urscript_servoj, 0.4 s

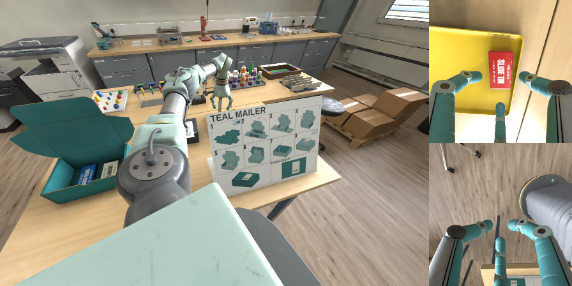R joints 116 49 -107 112 -107 104 73, 452 -246 160, 2 -1 -100, -70 71 -1, 30, tips 0 -23 147, 20 12 147, -20 12 147. L joints 86 69 -84 49 -128 111 56, 450 674 53, -1 0 -100, -38 92 0, 70, tips 0 43 147, 38 -21 146, -37 -22 146. Torso joints 325. Base. Head 60 46. Camera 66 72 511, 34 60 -72, 87 -50 0
servoj([2.0242, 0.8530, -1.8677, 1.9535, -1.8702, 1.8204, 1.2660]) # right
rq_move(201) # right
set_thumb([0.000, -0.023, 0.147]) # right
set_index([0.020, 0.012, 0.147]) # right
set_middle([-0.020, 0.012, 0.147]) # right
servoj([1.4950, 1.2115, -1.4619, 0.8586, -2.2408, 1.9302, 0.9856]) # left
rq_move(129) # left
set_thumb([0.000, 0.043, 0.147]) # left
set_index([0.038, -0.021, 0.146]) # left
set_middle([-0.037, -0.022, 0.146]) # left
set_torso([0.325])
set_base([0.000, 0.000, 0.0000])
set_head([1.0521, 0.7987])

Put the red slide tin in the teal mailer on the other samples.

servoj([2.0246, 0.8537, -1.8677, 1.9546, -1.8702, 1.8205, 1.2663]) # right
servoj([1.4175, 1.2240, -1.4321, 0.9166, -2.1986, 1.8595, 1.0641]) # left
set_thumb([0.000, 0.044, 0.147]) # left
set_base([0.000, 0.000, -0.0002])
set_head([1.0505, 0.7987])
